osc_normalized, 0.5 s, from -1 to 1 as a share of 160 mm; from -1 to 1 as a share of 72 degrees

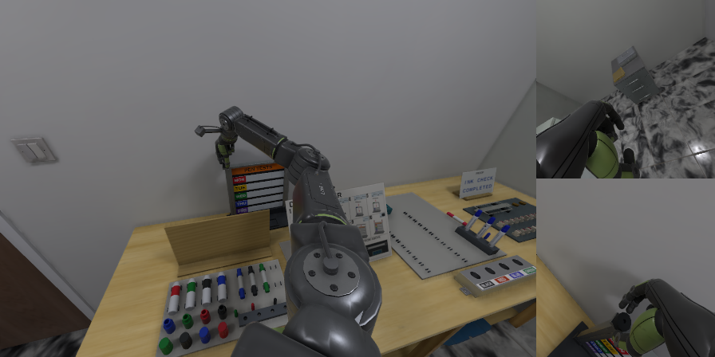R 500 -653 326, -2 -1 -100, 80 -59 -1, 35, tips 15 22 124, 24 71 126, 6 72 125, -10 41 66, -22 39 59. L 520 566 351, -2 -3 -100, -66 -75 4, 19, tips 17 -23 106, 17 -71 108, 6 -44 74, -10 -40 66, -21 -39 60. Base. Head -66 31. Camera 58 -83 679, 34 -78 -52, -92 -40 0

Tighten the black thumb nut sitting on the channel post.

[0.000, -0.002, -0.002, 0.000, -0.001, 0.328, 0.28, 0.000, 0.000, 0.000, 0.000, 0.000, 0.000, 0.000, 0.000, 0.000, 0.000, 0.000, 0.000, 0.000, 0.000, 0.000, 0.002, -0.001, 0.000, 0.000, 0.000, 0.000, 0.59, 0.000, 0.000, 0.000, 0.000, 0.000, 0.000, 0.000, 0.000, 0.000, 0.000, 0.000, 0.000, 0.000, 0.000, 0.000, 0.000, 0.000, 0.000, 0.000, 0.000]
